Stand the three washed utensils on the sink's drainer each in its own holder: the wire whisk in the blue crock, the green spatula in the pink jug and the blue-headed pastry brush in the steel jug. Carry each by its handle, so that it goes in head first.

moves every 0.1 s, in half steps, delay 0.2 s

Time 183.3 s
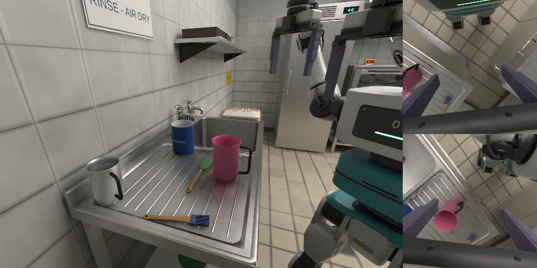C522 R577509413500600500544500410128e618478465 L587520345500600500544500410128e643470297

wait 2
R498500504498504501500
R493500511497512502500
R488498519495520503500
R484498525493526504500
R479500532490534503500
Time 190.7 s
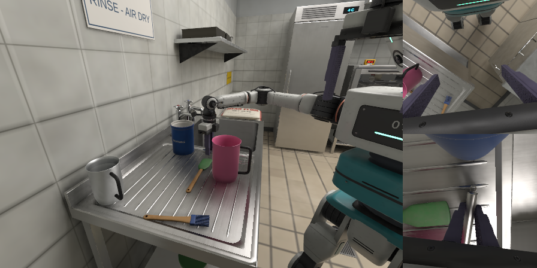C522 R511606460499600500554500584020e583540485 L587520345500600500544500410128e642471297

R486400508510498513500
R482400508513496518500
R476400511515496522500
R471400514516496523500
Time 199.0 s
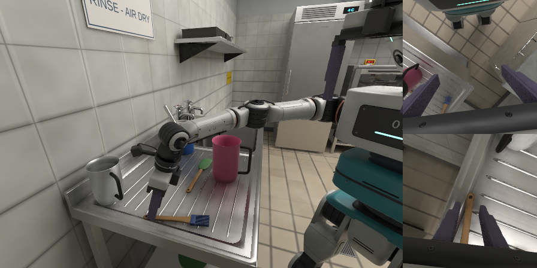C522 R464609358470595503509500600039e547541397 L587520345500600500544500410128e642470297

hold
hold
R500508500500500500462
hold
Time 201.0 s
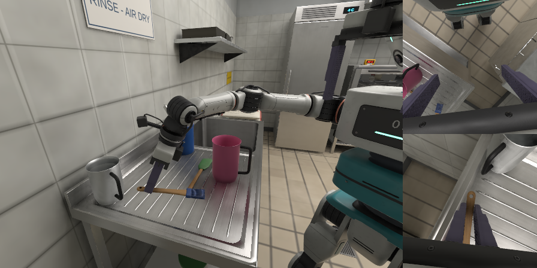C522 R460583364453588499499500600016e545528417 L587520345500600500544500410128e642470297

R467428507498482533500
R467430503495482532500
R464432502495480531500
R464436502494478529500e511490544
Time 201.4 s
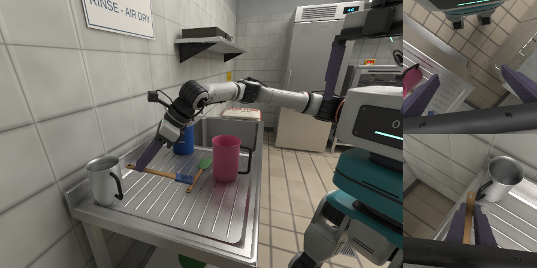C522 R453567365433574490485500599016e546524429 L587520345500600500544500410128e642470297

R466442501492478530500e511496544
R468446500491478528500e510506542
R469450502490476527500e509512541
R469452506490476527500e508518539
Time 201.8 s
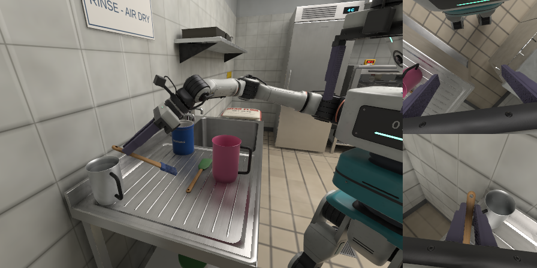C522 R445554365422556474469500595016e548524438 L587520345500600500544500410128e642471297

R470454508488476528500
R469456511485478527500
R468456513484480528500
R468460516484482528500
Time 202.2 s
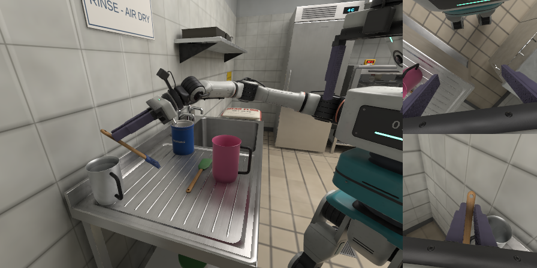C522 R439543367418537455452500588016e550528446 L587520345500600500544500410128e642471297

R468464516482486529500
R468466516482492529500
R464468521482500529500
R460468523482506529500e491550480 Le502500499
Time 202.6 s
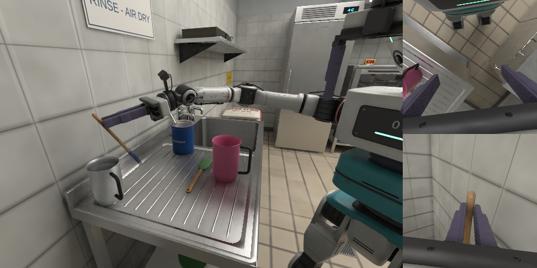C522 R432535371419513443443500582016e550534448 L587520345500600500544500410128e642471297

R467480514487510521500e491526480 Le499500498
R473494518494512513500e496478484 Le500500500
R477492520497514506500e499460487
R480494521498516504500e497468486
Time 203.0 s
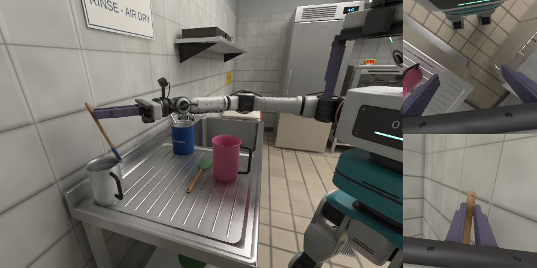C522 R424531375414493449449500586016e549537445 L587520345500600500544500410128e642471297

R479498516498516504500
R477502516498518504500
R467504523498528501500
R466502529500532500500
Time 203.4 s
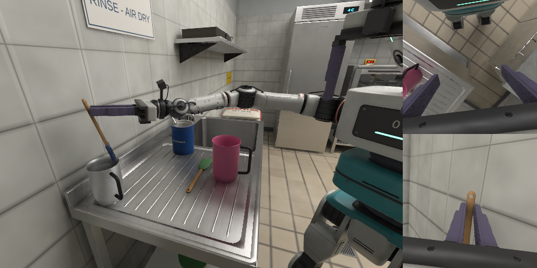C522 R419530379408490461461500592016e548532441 L587520345500600500544500410128e642470297

R473504525502528499500
R482506517502520499500
R492504509500510500500
hold
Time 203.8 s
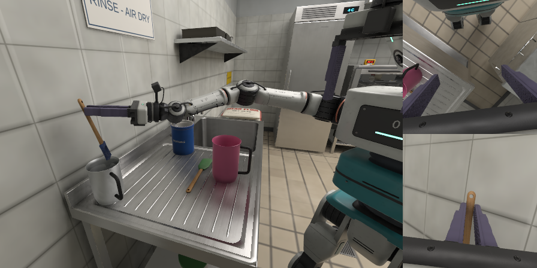C522 R414531384403490478478499597016e546527432 L587520345500600500544500410128e642470297

hold
R501500497
R499514498499500498500
R495544496500500496500
R491576496502500492500
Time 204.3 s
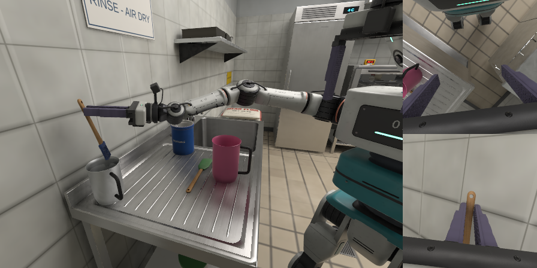C522 R414532384403490479479500598016e546527431 L587520345500600500544500410128e642470297

R489598497503500489500
R487602498502500487500
R487598498503500489500
R491586496503500489500
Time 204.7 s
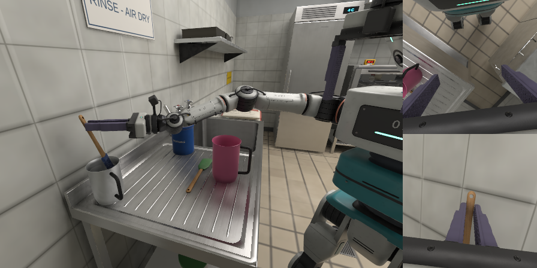C522 R412549383402497479479500598016e544536427 L587520345500600500544500410128e642470297

R493572499502500492500
R495554499501500493500
R495540499
R497524499501500497530
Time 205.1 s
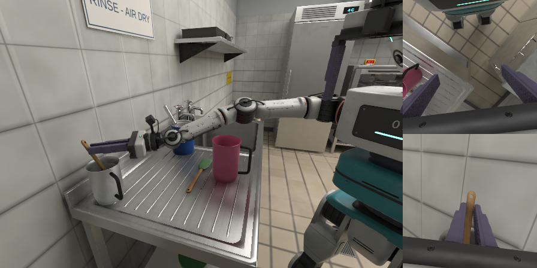C522 R410567383402504478478500598016e544546421 L587520345500600500544500410128e642470297

hold
hold
hold
hold
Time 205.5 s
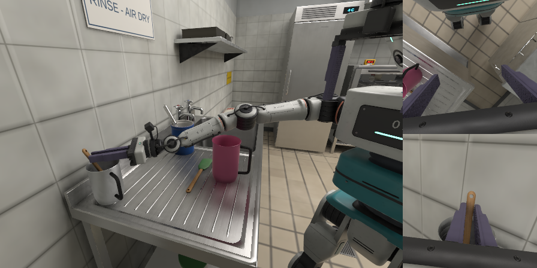C522 R409571383403506478478500598033e544548419 L587520345500600500544500410128e642470297

hold
R500500500
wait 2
R518486503500496500500
R537472509500490500500
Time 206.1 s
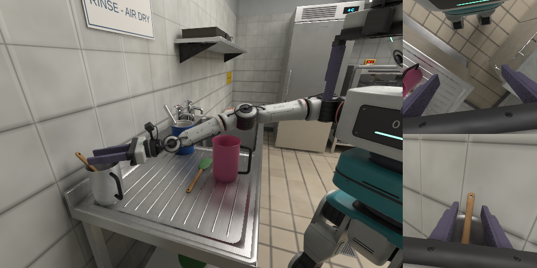C522 R410571382403506478478500597046e544548419 L587520345500600500544500410128e642470297

R550472515499482498500
R558480509501472497500
R561488507505466493500
R560494505507466484500
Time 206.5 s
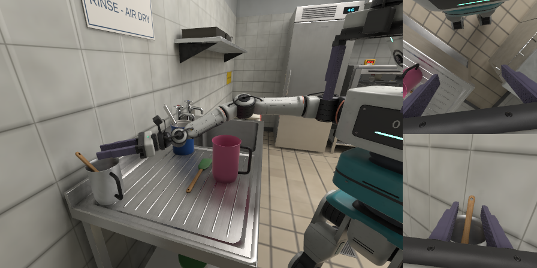C522 R421566385407508463463500593046e547540440 L587520345500600500544500410128e642470297

R557500507510470481500
R552504507513474479500e525502552 Le500502500
R551510508516476475500
R551512508517478474500
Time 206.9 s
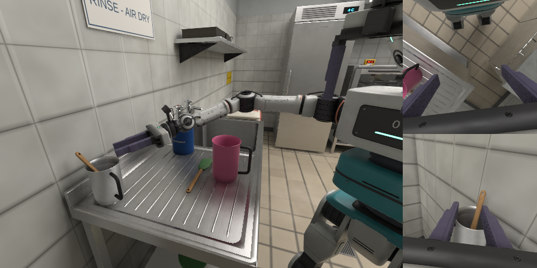C522 R431567386418522448446500584046e553540455 L587520345500600500544500410128e642471297

R550514506518478476500
R548516507520480475500
R551518508521480476500
R553518509522480478500
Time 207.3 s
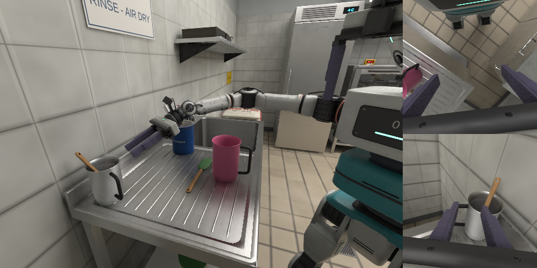C522 R442570388433545441433500575046e556536459 L587520345500600500544500410128e642471297

R553518509522478478500
R552518510524480477500
R553520509525480479500
R553522509526480481500
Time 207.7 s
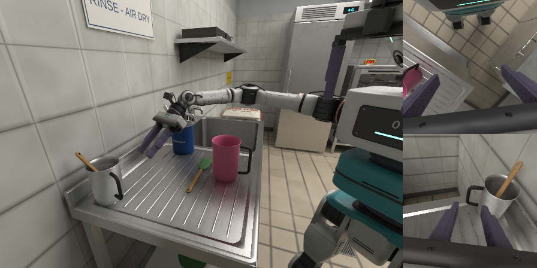C522 R455574390454567442422500562046e556533459 L587520345500600500544500410128e642471297

R553522509527480482500
R553522509525480483500
R553522509525480483500
R552524510528480484500
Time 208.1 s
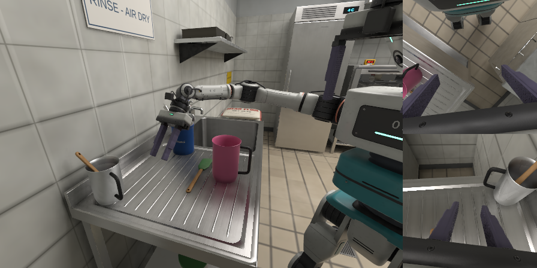C522 R466578392469580449414499551046e555530457 L587520345500600500544500410128e642471297

R550524511531482485500
R550526511531482485500
R551528512532486487500e493478479
R548526512533490488500e492478477
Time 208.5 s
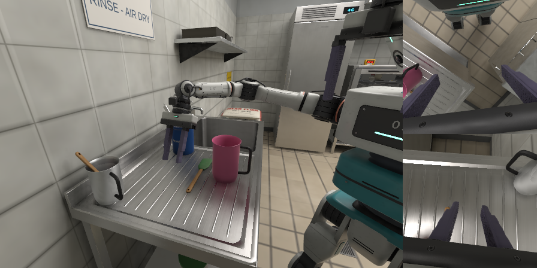C522 R478585395487594468407500537046e553527453 L587520345500600500544500410128e642471297

R546528513534492487500
R545534511533494486500
R540540509530498488500
R530544508523500492500
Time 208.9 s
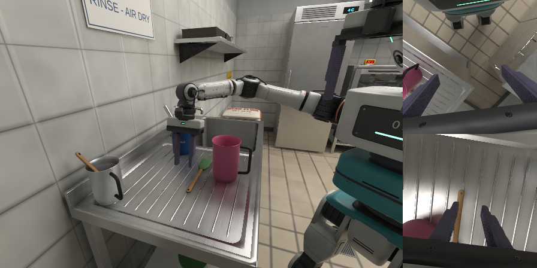C522 R488591397497600491405500532046e552523448 L587520345500600500544500410128e642471297

R519534505513500495500
R508516502
hold
hold
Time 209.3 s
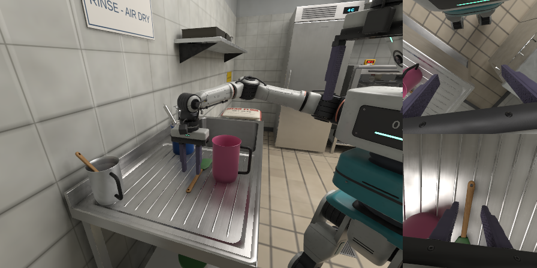C522 R492597398500600500405500532046e550524445 L587520345500600500544500410128e642471297

hold
R500528500
R500554500
R500560500
R500552500
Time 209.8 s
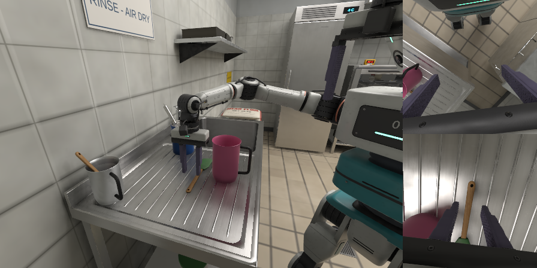C522 R492601398500600500405500532046e550527445 L587520345500600500544500410128e642471297

R500540500
R500528500
R500514500
hold
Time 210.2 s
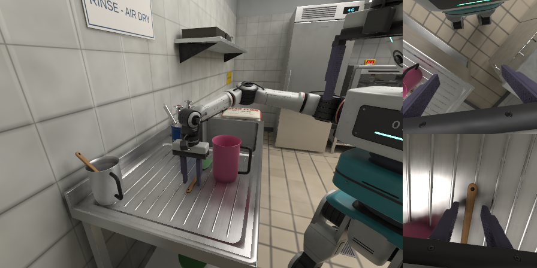C522 R492612398500600500405500532046e549530444 L587520345500600500544500410128e642471297

hold
R500500500500500500460
R500500500500500500460
R500500500500500500460
R500500500500500500460
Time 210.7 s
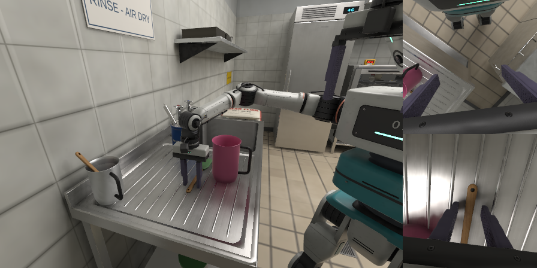C522 R492613398500600500405500532046e549531445 L587520345500600500544500410128e642471297

hold
hold
hold
hold
hold
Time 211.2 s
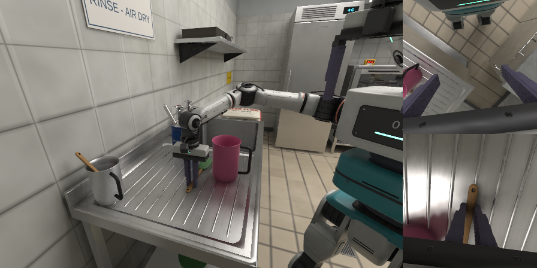C522 R492613398500600500405500532016e549531445 L587520345500600500544500410128e642471297

hold
R500468500
R500434500
R504410500498500501500e508460507
R507402501497500502500
R508396502494498501500
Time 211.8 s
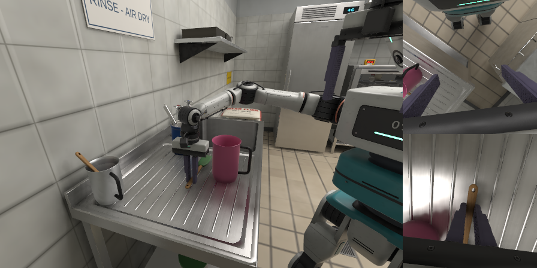C522 R492601398500600499405500532016e551526446 L587520345500600500544500410128e642471297

R510396501489496501500
R514396501484496504500
R516398500481496506500
R518398499474494508500
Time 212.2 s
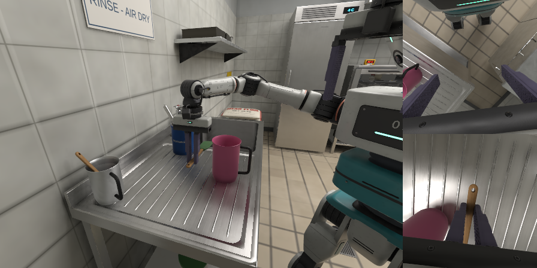C522 R494581398497600492405500530016e555519452 L587520345500600500544500410128e642471297

R522398499470492508500
R525398500467492507500e532492544
R527400499467492507500e532494539
R531408498467492507500
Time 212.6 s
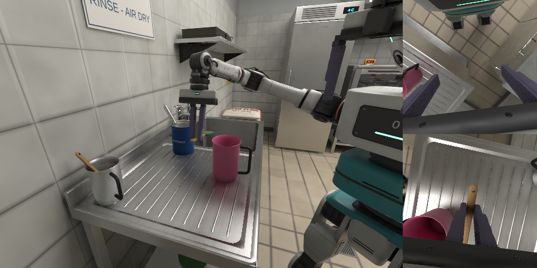C522 R499555398491594468403500525016e562517462 L587520345500600500544500410128e642470297

R532414500466492505500
R533420502466492505500
R535428501466492505500
R537436500465492506500
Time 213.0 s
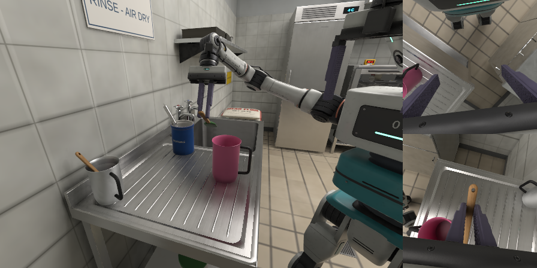C522 R506536398489583445402500520016e568519470 L587520345500600500544500410128e642471297

R535440501465492506500
R535448501465492504500
R535456501465490504500
R532464500465490504500
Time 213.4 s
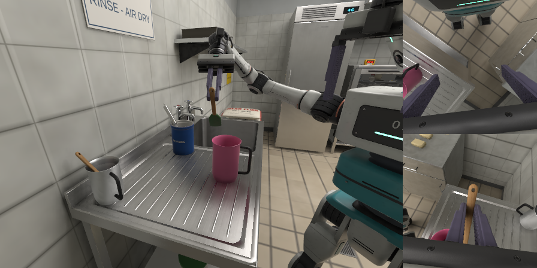C522 R513523398489567426401499515016e574525477 L587520345500600500544500410128e642471297

R532468500465492504500
R531472501464494502500
R529478502466494501500
R524484502473496501500
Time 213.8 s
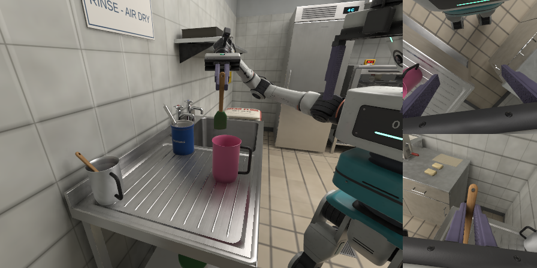C522 R520516398492544411400500509016e580534484 L587520345500600500544500410128e642471297

R519490501480498502500
R510494501489498501500
hold
hold
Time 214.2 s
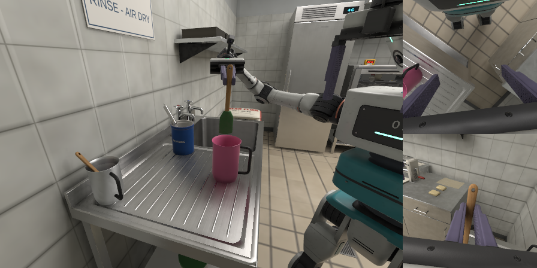C522 R525513399494527404400500506016e586539487 L587520345500600500544500410128e642471297

hold
R502530499
R502562499
R500584500
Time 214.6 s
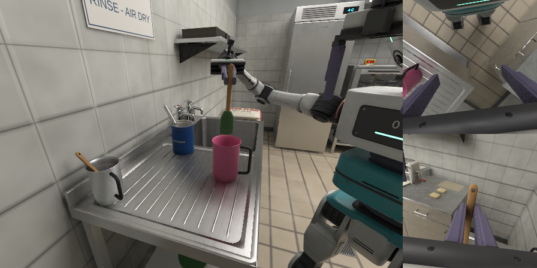C522 R525513399494527404400500506016e587539487 L587520345500600500544500410128e642471297

R498596501499500498500e532532512
R498600501e528532509
R501598502
R503592501
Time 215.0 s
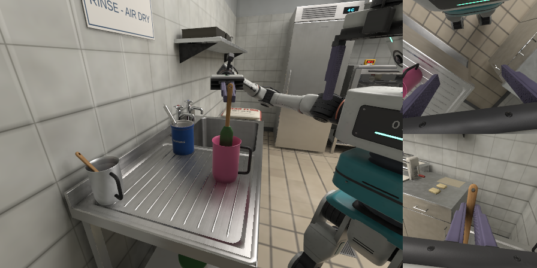C522 R525535399494525403400500506016e594546490 L587520345500600500544500410128e642471297

R500584500
R500570500
R500556500
R500540500
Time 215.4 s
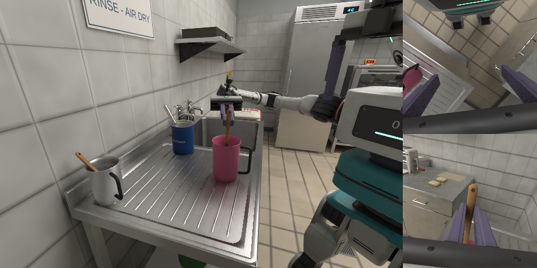C522 R525553399494525403400500506016e598548492 L587520345500600500544500410128e642471297

R500526500
R500514500
hold
hold
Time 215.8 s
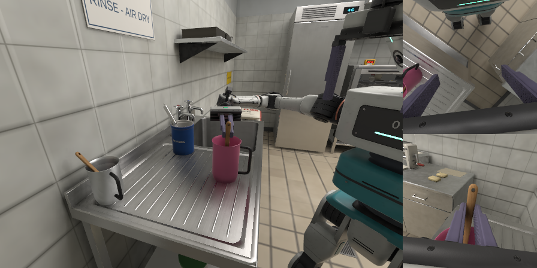C522 R525560399494526404400500506016e599549492 L587520345500600500544500410128e642471297

R500500500500500500540
hold
hold
hold
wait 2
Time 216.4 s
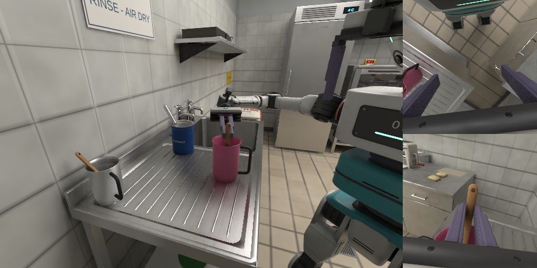C522 R525560399494526404400500506047e599549492 L587520345500600500544500410128e642471297

R500498504
R501486527
R502472552e515514503
R503458570
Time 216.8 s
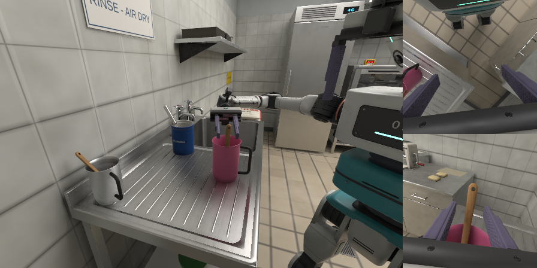C522 R525559401494526404400500506057e600549492 L587520345500600500544500410128e642471297

R505450578
R506444579
R504442576
R503450563
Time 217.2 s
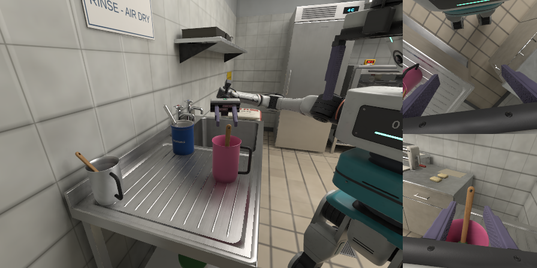C522 R526550415494526404400500506057e602551493 L587520345500600500544500410128e642471297

R504460544
R503478521
hold
hold
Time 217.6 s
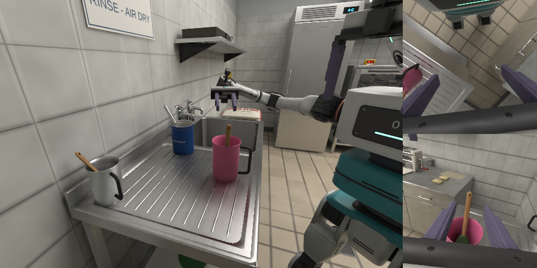C522 R527540428494526404400500506057e601550492 L587520345500600500544500410128e642471297

hold
hold
hold
hold
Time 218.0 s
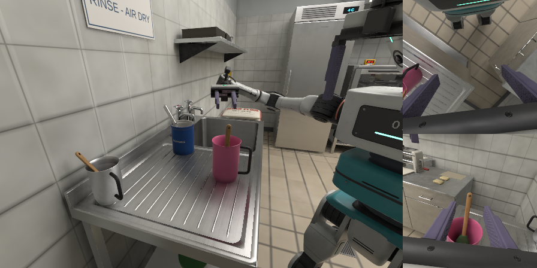C522 R527540428494526404400500506057e601549492 L587520345500600500544500410128e642471297

hold
hold
hold
hold
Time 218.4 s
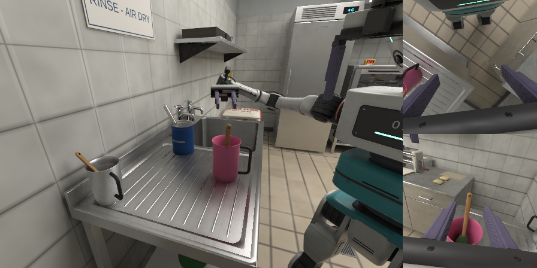C522 R527540428494526404400500506057e601549492 L587520345500600500544500410128e642471297

done
